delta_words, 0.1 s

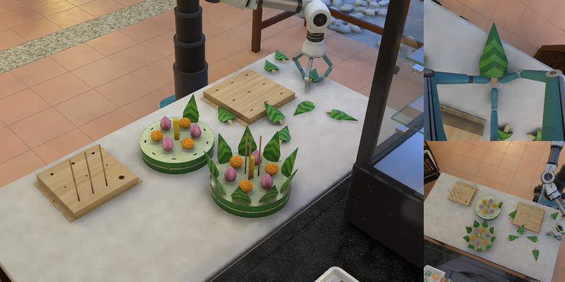R 353 1076 1680, 0 100 0, 63 0 -77, 22, tips 0 -17 167, 15 9 167, -15 9 167. Base. Camera 1056, -1 62 78, 100 1 0

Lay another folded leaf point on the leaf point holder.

R down 1 close 9t500505500i496498500m504498500
